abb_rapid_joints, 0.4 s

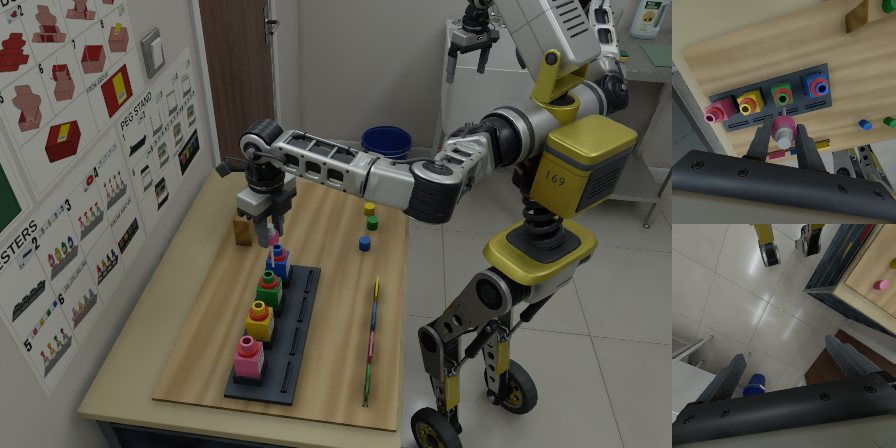R joints 132 32 -109 103 -55 87 -115, 389 -110 295, 0 0 -100, 0 100 0, 110. L joints 63 125 -63 88 105 -95 168, 150 644 233, 0 -1 -100, 34 -94 1, 31. Torso joints 441. Base. Camera -541 986 899, 62 -45 -64, -57 -82 2
T_ROB_R: MoveAbsJ [131.8,31.8,-109.1,103.3,-55.1,87.5,-115.3], vmax, fine, tool0;
T_ROB_R: g_MoveTo 110.0;
T_ROB_L: MoveAbsJ [63.2,124.5,-62.9,88.3,105.2,-95.1,167.7], vmax, fine, tool0;
T_ROB_L: g_MoveTo 31.1;
Set_torso [440.8];
Set_base [0.0,0.0,0.0];

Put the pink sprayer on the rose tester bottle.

T_ROB_R: MoveAbsJ [131.7,31.7,-109.1,103.2,-55.1,87.5,-115.3], vmax, fine, tool0;
T_ROB_L: MoveAbsJ [62.8,123.9,-69.9,64.8,104.7,-93.9,163.4], vmax, fine, tool0;
T_ROB_L: g_MoveTo 21.2;
Set_base [-0.1,0.0,0.0];
